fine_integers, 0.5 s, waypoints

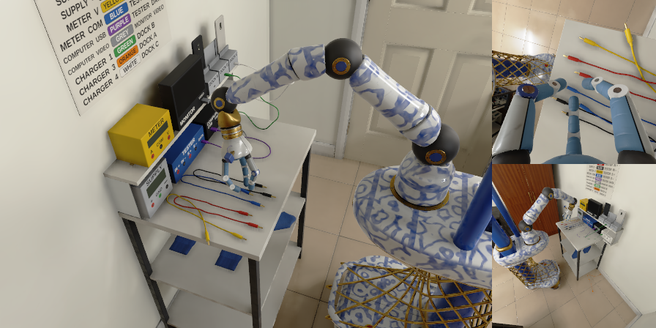R 530 174 926, -32 30 -90, 91 -18 -39, 29, tips 0 -22 146, 20 12 147, -19 11 147. Base. Camera 180 912 1749, 31 -67 -67, -92 -38 -4
52951,17391,92644,-21179,-16556,953,2889,0,-2229,14647,1955,1167,14676,-1944,1088,14679,0,0,0

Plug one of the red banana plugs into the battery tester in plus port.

51076,21038,91021,-20070,-20190,3916,2918,0,-2274,14563,1978,1220,14616,-1948,1082,14684,-2,-1,0
